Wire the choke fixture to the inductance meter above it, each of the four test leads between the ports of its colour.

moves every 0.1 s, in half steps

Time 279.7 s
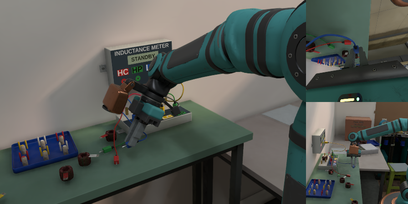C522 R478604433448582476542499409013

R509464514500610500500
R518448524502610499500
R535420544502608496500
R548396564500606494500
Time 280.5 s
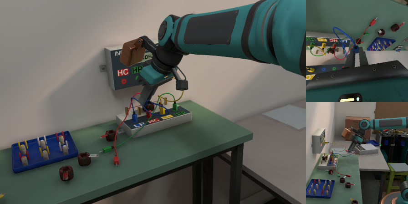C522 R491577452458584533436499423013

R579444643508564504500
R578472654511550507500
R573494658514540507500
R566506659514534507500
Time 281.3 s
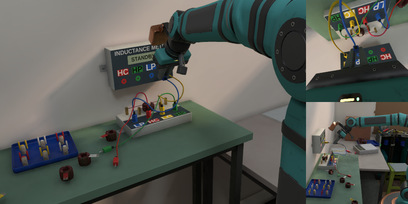C522 R504575498470578555412499453013

R465526589
R470518567
R481510540
hold
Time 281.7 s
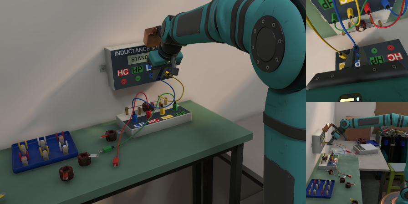C522 R500579508470578556412500453013

hold
hold
hold
R498498510
R494498518500502500500
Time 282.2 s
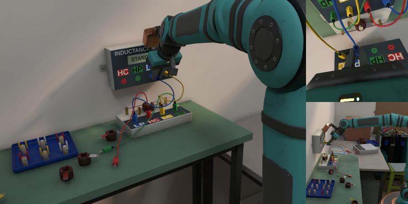C522 R499579509470578556412500453013

R491498521
R493498519
R493500519500500500500
R489504527
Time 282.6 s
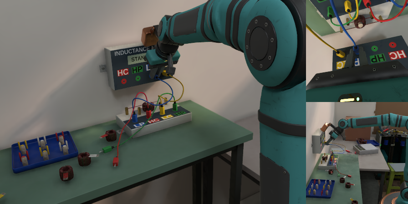C522 R498578511470577556412500453013

R486504536503500500500
R482506544504502502500
R482506544
R501502504500500500500 B500500500
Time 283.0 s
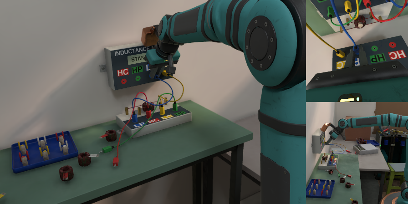C522 R498578512470577556412500453013

hold
hold
hold
hold
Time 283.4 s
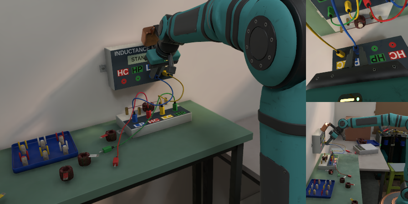C522 R498578512470577556412500453013

hold
R501502504
R501502502
R503502500
R503500497
R505500496
R506502495
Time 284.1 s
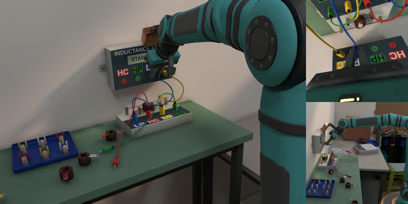C522 R498578511470577556412500453013

R506504495499502498500
R504504499
R501504504
R498504510
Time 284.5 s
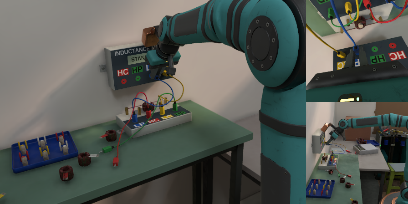C522 R498578511470577557412500453013

R496504517
R492504522499500498500
R489504525497500500500
R486506533501500502500
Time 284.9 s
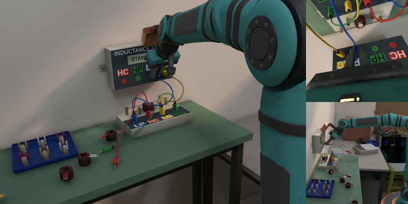C522 R498578512470577556412500453013

R484508537
R483508538
R483508538504502502500
R503502503500500500500 B500500500
